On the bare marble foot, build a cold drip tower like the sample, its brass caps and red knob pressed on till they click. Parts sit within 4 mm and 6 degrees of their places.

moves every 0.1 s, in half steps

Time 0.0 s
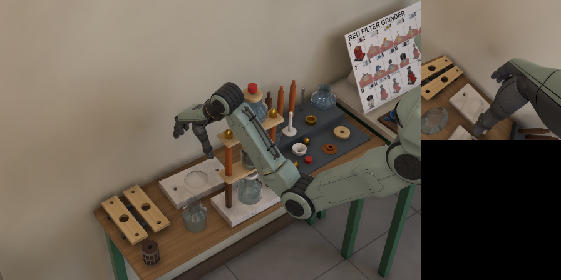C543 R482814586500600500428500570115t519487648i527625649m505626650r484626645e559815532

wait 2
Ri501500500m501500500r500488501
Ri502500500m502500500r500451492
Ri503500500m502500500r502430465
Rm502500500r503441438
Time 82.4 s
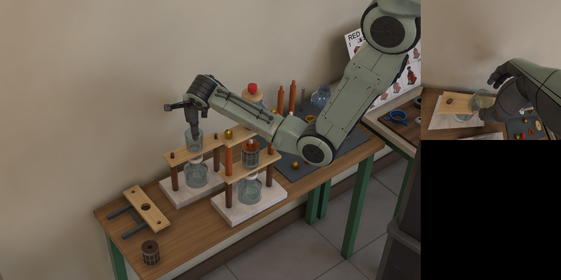C543 R481811601499600499486501599065t519514649i531598650m508599650r487548580e565761530

Rt500493501i497508501m499486495
Rt500484501i493518501m498465476
Rt500478499i493522499m499459455
Rt501480498i493517497m501471452
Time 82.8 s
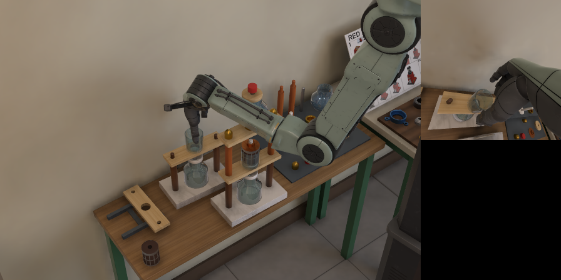C543 R481811601499600499486501599070t519503650i526612651m506572634r487548580e565761531

Ri495509498
Rt500495499m501497488
Rm501499493
Rm500500495
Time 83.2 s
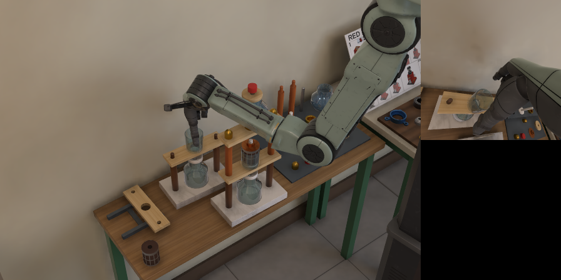C543 R481811601499600499486501599082t520487647i520624649m508552593r487548580e565761531

R500482500t500503501i500497501
R500450500500502500500t500507501i500494501
R511426508t500510501i500491501
R531418521500504500500t500511500i500491500
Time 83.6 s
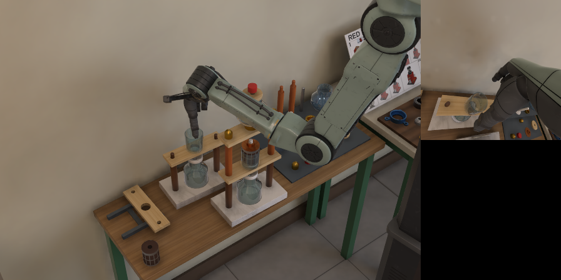C543 R482801602499600499486500599071t520494649i520617650m508552590r487548580e564761531

R553432536t500510500i500491500
R574460551500506497500t500510500i500490500
R586484558500506497500t500510500i500490500
R590496561500506500500t500511500i500489500
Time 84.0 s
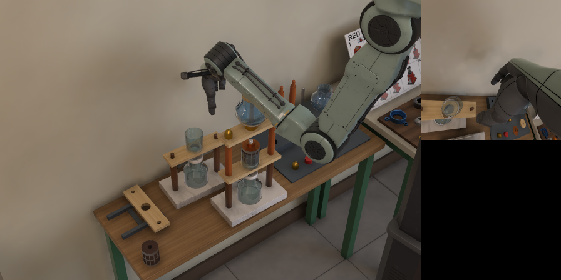C543 R497791612499600499490501600052t520507649i520604650m508552590r487548580e569762533

R590502561500506500500t500511500i500489500
R590502561501506498500t500511500i500489500
R590502561501506498500t500510500i500489500
R590502561501508498500t500509500i500489500
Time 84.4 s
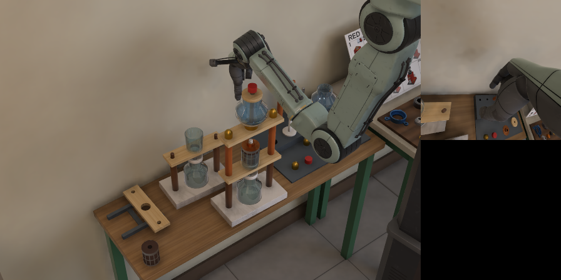C543 R517791626499600499495501600032t520520649i520590650m508552590r487548580e576763534

R590500561501508498500t500509500i500489500
R590500561501506498500t500509500
R588502562501506498500t500510500i500494500
R588504562501508498500t500501499i500496499
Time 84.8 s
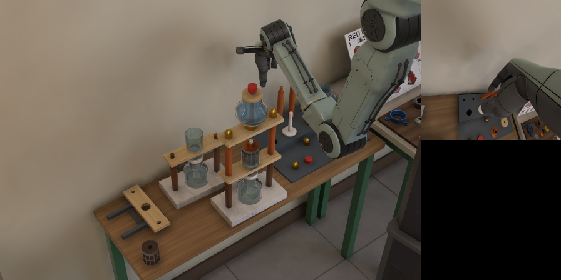C543 R537791640499600499500501600016t520531649i520580650m508552590r487548580e579763538

R588514559503508500500t500506498i501489497m500500498r500500498
R585530557503506500500t500501500i500498500m500501500r500500501
R575550550501506498500t500502501m500500501r500500501
R561570542501506498500t499501501r500500501
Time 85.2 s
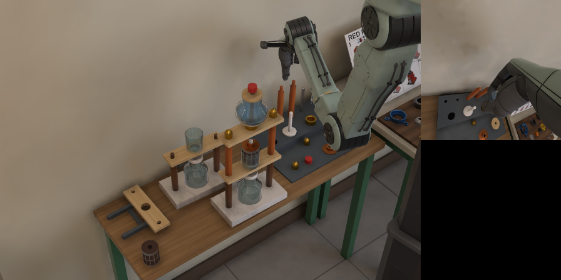C543 R556798652499600499505501600011t520534648i521575650m508553589r487548580e583762543

R543588530501506498500t500505499i501494499m500500499r500500499
R525602517501506498500t500501500i500501500m500501500r500500499
R512608507503506500500m500501500
R502610501503506500500m500500501r500500501
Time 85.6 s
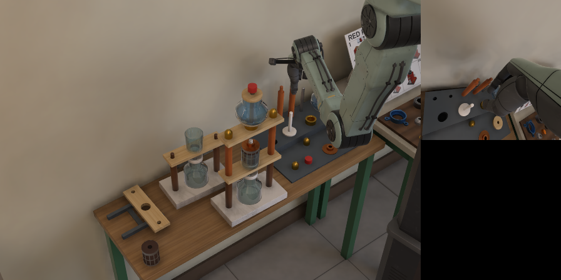C543 R563819657500600499509501600009t519536648i521575650m508553589r487548579e585762544

R497598498
R495578496503502500500
R497550498
R497520498
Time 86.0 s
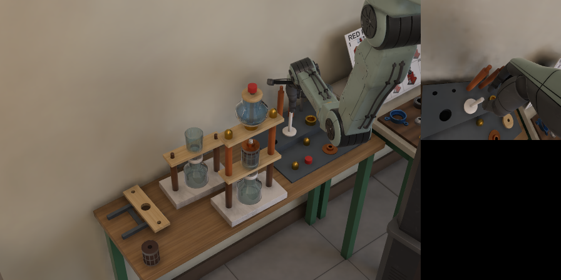C543 R563837657500600500511500599011t519535649i521577650m508553590r487548580e584761545

hold
R498500499
hold
R500510500
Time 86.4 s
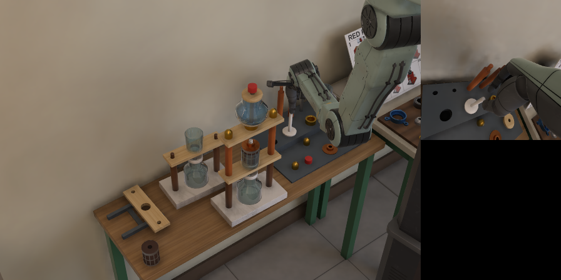C543 R563837657500600500511500599011t519535649i521577650m508553590r487548580e584761545

R500526500
R500536500500502500500
R498536499
R498526499
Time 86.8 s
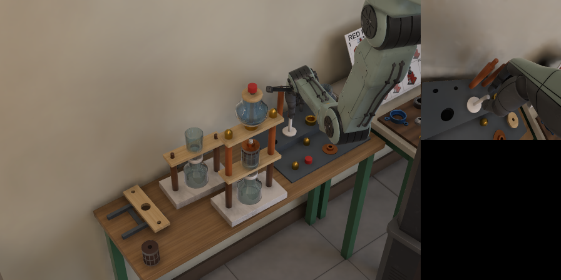C543 R563844657500600500512500599011t519535649i521577650m508553590r487548580e583761547

R500512500
hold
hold
Rt500503500i500498500
Rt500506500i500495500
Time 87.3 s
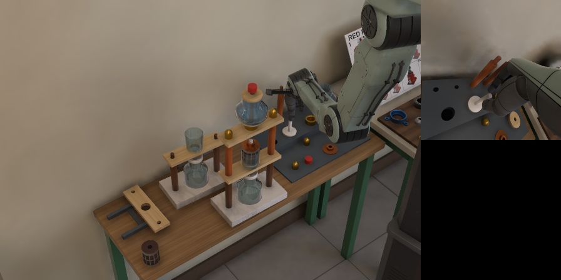C543 R563845657500600500512500599010t519536649i521576650m508553590r487548580e583760547

hold
Rt500505500i501495500
Rt500505500i501495500
Rt500505500i501495500
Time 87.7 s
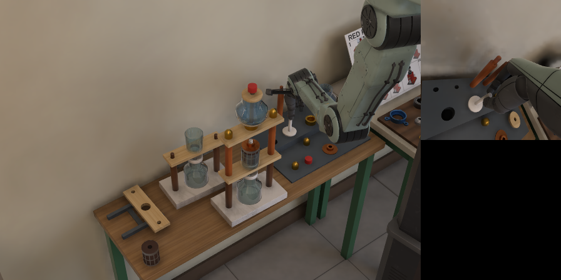C543 R563845657500600500512500599001t520542649i522571650m508553590r487548580e583760547

Rt500502499i500498499
Rt501506498i501494498m500500498r500500498
Rt501511496i501489496m500499496r500500496
Rt501513496i502488496
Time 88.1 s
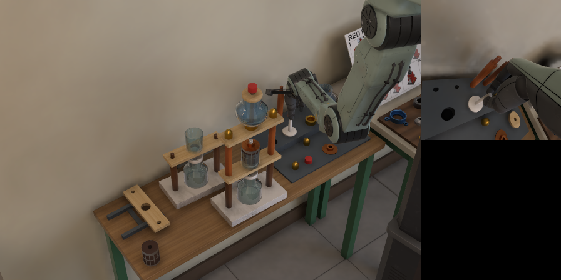C543 R563845657500600500512500599000t520543649i522569650m508553588r487548578e583761547

R500494500i502487496m500500496r500500496
R500468500m500500496r500500497
R500438500t502512496i502488496m500500496r500500497
R500412500m500500496r500500497
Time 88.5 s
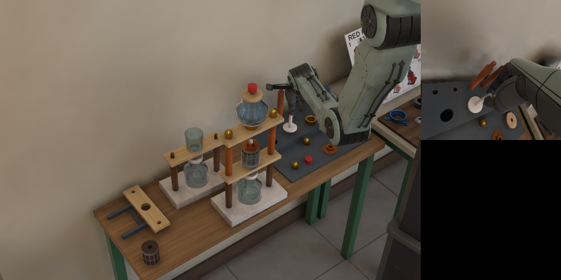C543 R563838657500600500512500599000t519543648i522569650m508552583r487548574e584761545

R500398497
R495392496m500500496r500501497
R490394493
R476398485t503513496m500500497r500501497
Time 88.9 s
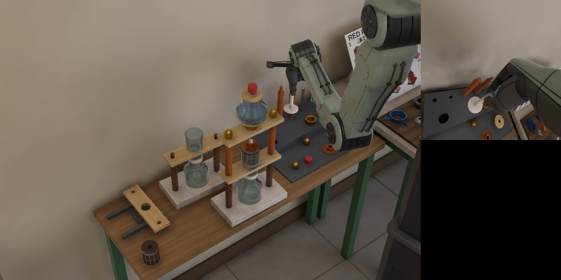C543 R562815656500600501512499599000t519543648i522569650m508553579r487549570e584762542

R463406477m500501498r500501498
R447418464
R432432454m500501498r500502499
R422450448
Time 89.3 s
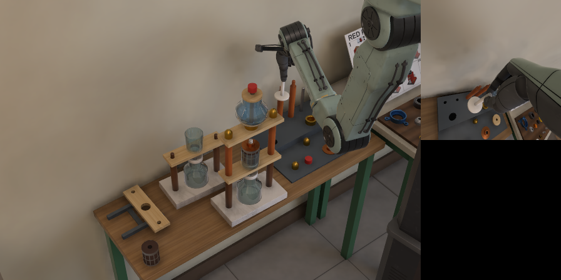C543 R551797649500600501512499599000t519543648i522569650m508554576r487551568e582762540

R415466443
R412478441
R410482439
R410484439
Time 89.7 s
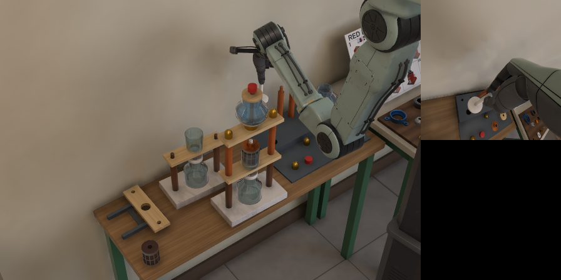C543 R532791636500600501512499599000t519543648i522569650m508554575r487552568e577763537

R410484439
R410484439
R412484441
R412484441
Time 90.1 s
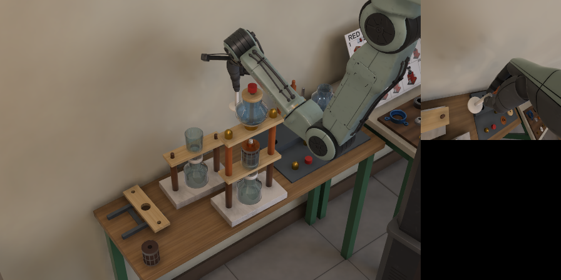C543 R512787622500600501512499599000t519543648i522569650m508554575r487552568e570762536

R412484441
R412484441499498502500
R412486441
R415504443
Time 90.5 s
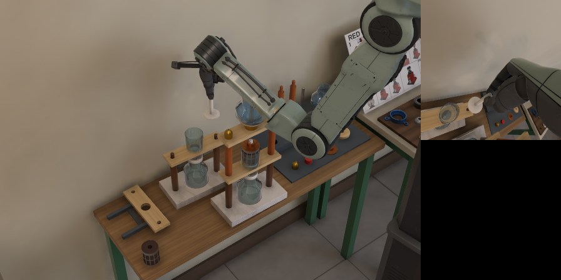C543 R495784611500600501512499599000t519543648i522569650m508554575r487552568e561759535

R426524449t504512496
R454540468
R480546487
R497532498
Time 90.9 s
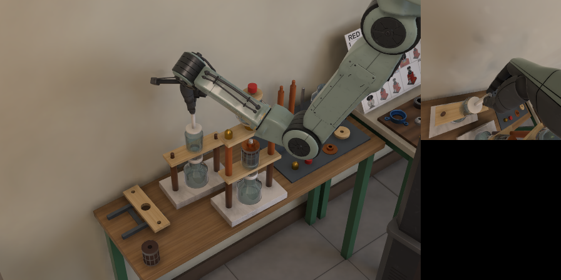C543 R481792601500600501512499599000t520543648i522569650m508554575r487552568e556758533

hold
hold
hold
R498500499
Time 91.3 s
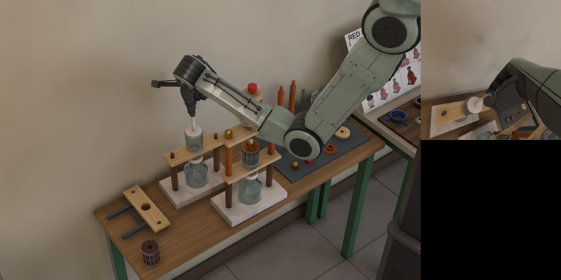C543 R482793601500600500512500599000t520543648i522569650m508554575r487552568e557758533

R498502499506500499500
R498504499510500497500
R501506498507500498500
R501510498
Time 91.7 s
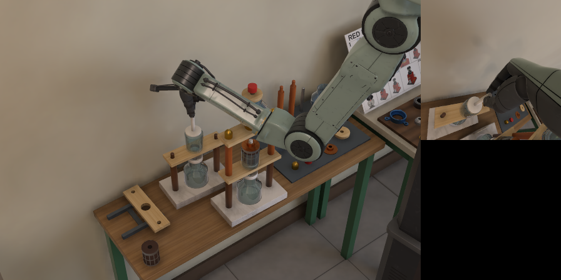C543 R481794601501600505512495599000t520543648i522569650m508554575r487552568e557759532

R500512500
R500512500
R502510501
R500510500
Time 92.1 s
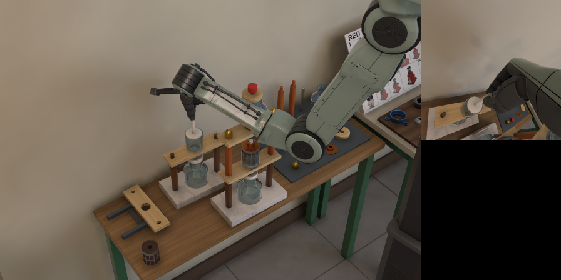C543 R481796601501600505512495599000t520543648i522569650m508554575r487552568e558759532

R500510500
R500510500
R500510500
R500510500
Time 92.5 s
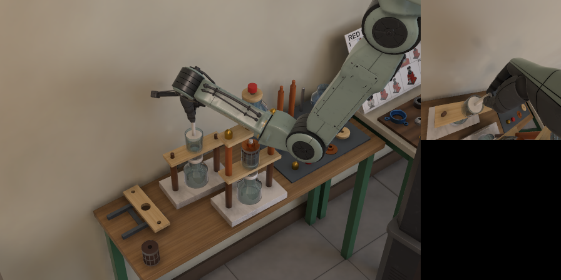C543 R481799601501600505512495599000t520543648i522569650m508554575r487552568e558759531

R500510500
R500510500
R500512500
R500512500
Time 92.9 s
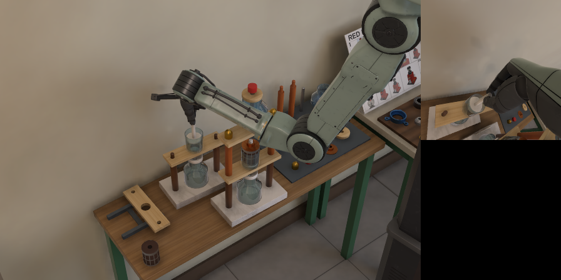C543 R481801601501600505512495599000t520543648i522569650m508554575r487552568e558759531

R500510500
R500510500
R502510501
R502510501
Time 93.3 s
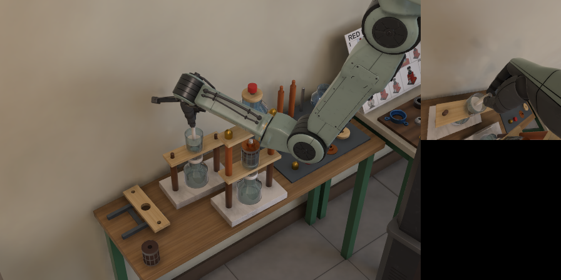C543 R481804601501600505512495599000t520543648i522569650m508554575r487552568e559759531

R500510500
R500512500
R500510500
R500510500
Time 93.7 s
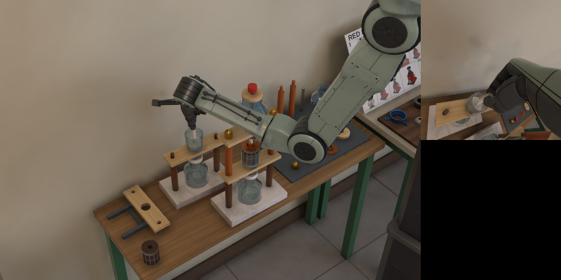C543 R481806601501600505512495599000t520543648i522569650m508554575r487552568e559759531

R500510500
R501512498
R501510498
R500508500
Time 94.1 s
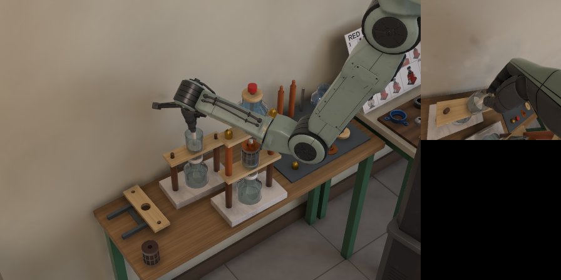C543 R482809601501600505512495599000t520543648i522569650m508554575r487552568e559760531

hold
R500502500
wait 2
R500500500t502508498i501492497
Rt500502500i500498500
R500498500t500499500i500501500
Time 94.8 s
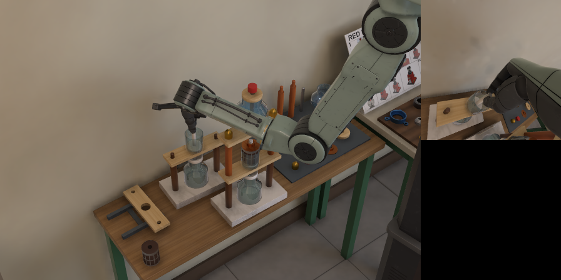C543 R481809601501600505512495599000t520542649i522570651m508554575r487552568e559760531

hold
Rt500499499i500501499
hold
Rt501496500i500503500
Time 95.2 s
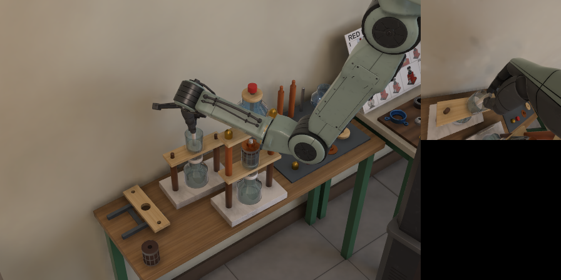C543 R481809601501600505512495599003t520541648i522571650m508554575r487552568e559760531

Rt500494500i499506500m500499505r500498504
R500494500t500495500r500499506
R500488500m500499509r500499506
R500480500m500500505r500499506
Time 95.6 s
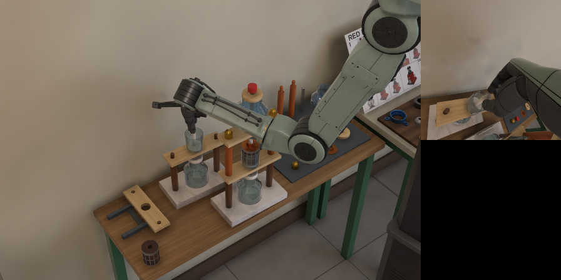C543 R481807601501600505512495599010t520536648i521577650m508552583r487550574e559760531

R500474500m500500503r500498505
R500470500t500500501m500500503r500499505
R500472500r500499503
R500484500m500500503
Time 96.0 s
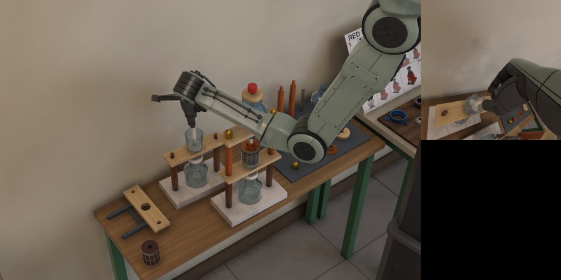C543 R481801601501600505512495599010t520535649i521577650m508552586r487548580e559759531

Rm500500503
hold
Rm500500502
hold
Rt500495501i500507502m499500506
Rt499481503i501521504m498506527
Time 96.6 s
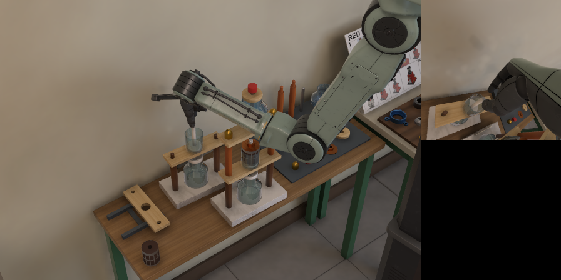C543 R481801601501600505512495599011t520535649i521579650m508552591r487548580e559759531

Rt499464501i504536501m497534551
Rt500459497i507538497m501563551
Rt501470496i506526496m502559531
Ri506513497m502541508
